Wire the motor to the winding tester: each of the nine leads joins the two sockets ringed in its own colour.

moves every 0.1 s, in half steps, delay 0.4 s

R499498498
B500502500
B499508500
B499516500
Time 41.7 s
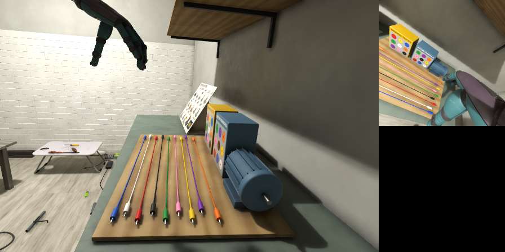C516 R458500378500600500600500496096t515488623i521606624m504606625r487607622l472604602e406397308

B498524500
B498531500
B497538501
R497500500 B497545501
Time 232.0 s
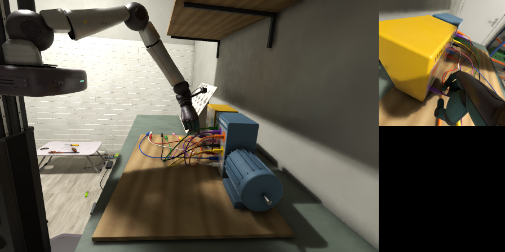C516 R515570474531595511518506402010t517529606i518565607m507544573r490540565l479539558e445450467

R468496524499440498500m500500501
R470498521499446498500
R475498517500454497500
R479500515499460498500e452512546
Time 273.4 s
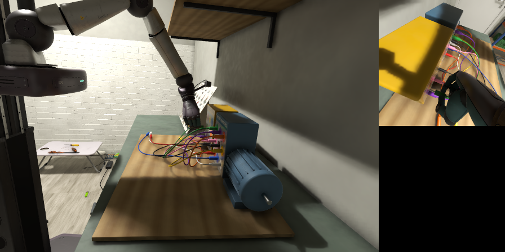C516 R519565470530592524503524403000t518536605i519556607m507545562r490543556l478542551e455446447

Rt502515492i503485490m500500501
Rt503518490i504482488
Rt504521487i505480485
Rt504523484i505478482
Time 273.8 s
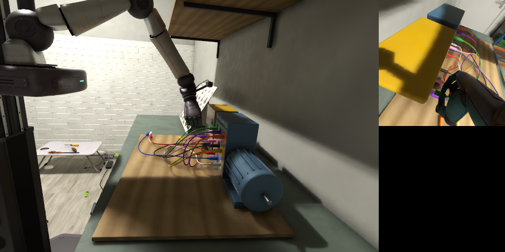C516 R520565470530592524503524403000t518536605i519556607m507545562r490543556l478542551e455447446

R502496499t504526482i506476480
R507498500t505527481i507475479
R512498499
R516498499i507475478
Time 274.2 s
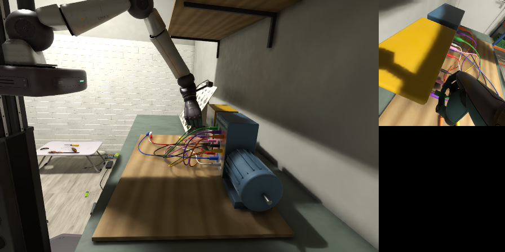C516 R520565470530592524503524403000t518536605i519556607m507545563r490543556l478542551e455447446

R518496497
R520496498
R518496497
R513496498
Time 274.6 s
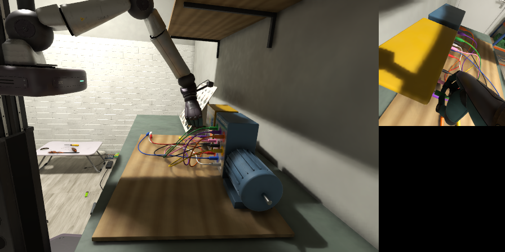C516 R522565471530592524503524403000t517537605i519556608m507545563r490543556l478542551e456448446

hold
hold
R506498498t505523485i506477482
R502498499t502510495i502489494
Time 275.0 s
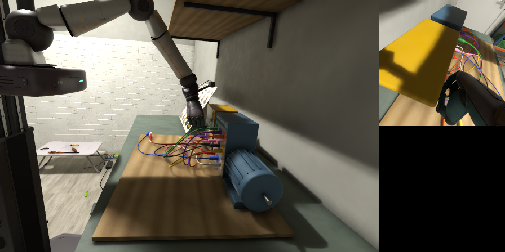C516 R523565471530592524503524403000t517537605i519557608m507545563r490543556l478542551e456449446

R499496498t500499500i500501500
R497496500t500497500i500503500
R494492499500500500500t500495500i499505500
R489486498t500493502i499507500m500499504r500498504l500499503
R470474502t501495501m500499506
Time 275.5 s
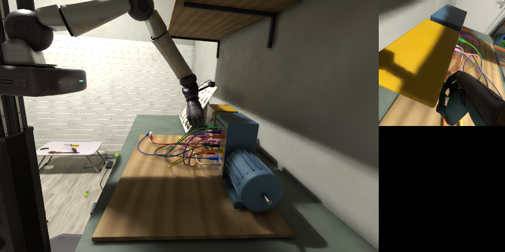C516 R523565470530592524503524403000t517536605i518557608m507545563r490543556l478542551e456449446

R447468508500498500500t501498501i500503500m500500506r500498507l501498506e474454511
R419472520497480500500t501501500m499500506l500499503
R403480529493460497500i500499500m499500505r500499504
R402492534491446497500m500499504l500500502
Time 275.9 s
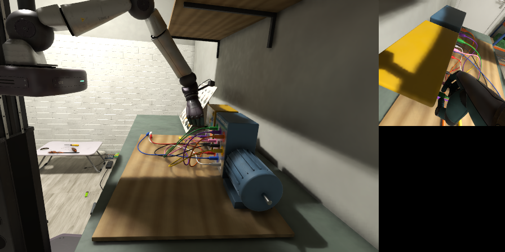C516 R522563471530592524503524403010t517529607i518564608m507544566r490541559l478541553e455446446

R411502533491440497500m500500502r500500502
R423508529491438497500r500500502
R430510529491438494500m500500501l500500502
R435510529493438493500
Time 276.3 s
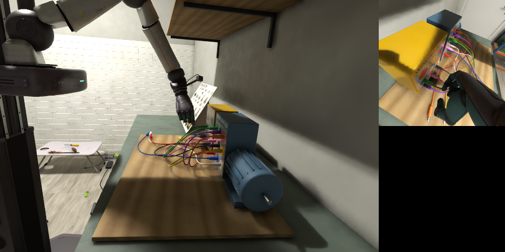C516 R506559476527593526522521405009t518530607i518564608m506544573r490540564l478540556e447436450

R435512529493438493500
R436514527494440492500
R439516528494440492500
R437518529496438491500
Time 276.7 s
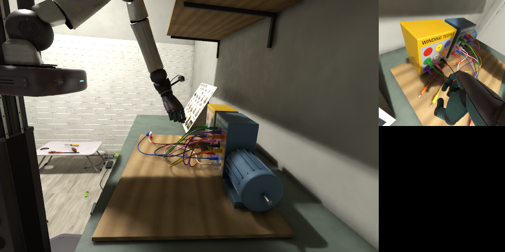C516 R492562482518594530561514422009t518530607i518564608m506543574r490540566l478540559e440431457

R436520530496438491500
R432524532498438490500
R429528538498438490500
R422540542500440490500
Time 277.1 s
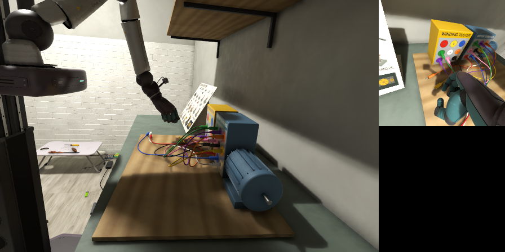C516 R481565487511594532586507449009t518530607i518564608m506543574r490540566l478540559e435430463

R420550546501448492500
R439552538501466494500
R463544523500482497500
R485528510
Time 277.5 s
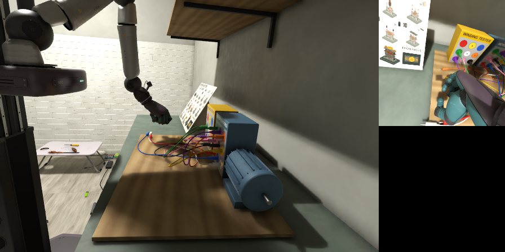C516 R468571494504594533599501484009t518530607i518564608m506543574r490540566l478540559e438435465

hold
hold
hold
hold
